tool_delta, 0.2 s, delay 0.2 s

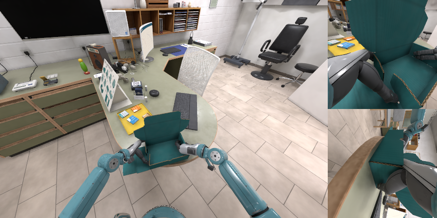R 108 607 328, -12 64 76, -99 -9 -9, 4, tips 12 38 123, 20 56 123, 3 59 124. L -84 609 280, 70 71 1, 2 0 -100, 96, tips 15 16 120, 21 -111 121, 4 -113 121. Base. Camera 1377, 0 70 72, 100 0 0

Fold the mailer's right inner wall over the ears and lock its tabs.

R500500501500500500496t506521491i500489496m501492496 L500499501500500500500t500501500i500501500m500501501 B500500500
